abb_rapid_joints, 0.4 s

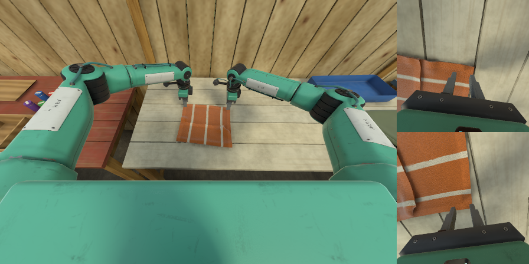R joints 73 30 -87 78 -103 82 -36, 675 -177 853, 0 0 -100, 99 -11 0, 33. L joints 83 15 -105 66 91 -73 -45, 701 76 849, 0 0 -100, 100 -10 0, 32. Torso joints 661. Base. Head 0 58. Camera 127 -1 1437, 53 0 -85, 0 -100 0
T_ROB_R: MoveAbsJ [73.4,30.4,-86.6,77.9,-103.4,82.1,-35.7], vmax, fine, tool0;
T_ROB_R: g_MoveTo 33.5;
T_ROB_L: MoveAbsJ [83.5,15.4,-104.6,65.6,90.7,-72.5,-44.7], vmax, fine, tool0;
T_ROB_L: g_MoveTo 31.6;
Set_torso [661.0];
Set_base [0.0,0.0,0.0];
Set_head [0.0,57.9];

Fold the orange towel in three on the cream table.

T_ROB_R: MoveAbsJ [73.1,31.2,-86.8,82.0,-104.0,82.4,-32.4], vmax, fine, tool0;
T_ROB_L: g_MoveTo 32.1;
Set_head [0.0,57.8];
